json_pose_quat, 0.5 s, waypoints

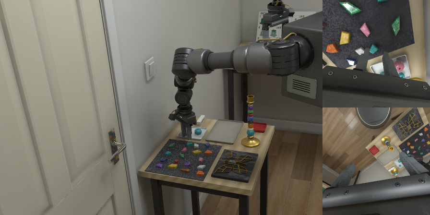R 315 -32 484, 0 0 -100, 0 100 0, 110. L 584 264 53, 0 0 -100, 99 -15 0, 33. Camera -698 1339 989, 73 -54 -42, -62 -78 -9
{"right": {"position": [0.315, -0.032, 0.484], "rotation": [0.000, 0.000, -1.000, 0.000], "gripper": 0.110}, "left": {"position": [0.584, 0.264, 0.053], "rotation": [0.001, 0.758, 0.653, 0.001], "gripper": 0.033}}

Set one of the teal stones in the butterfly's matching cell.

{"right": {"rotation": [0.000, -0.001, -1.000, 0.000]}, "left": {"position": [0.580, 0.261, 0.045], "rotation": [0.002, 0.847, 0.532, 0.000]}}
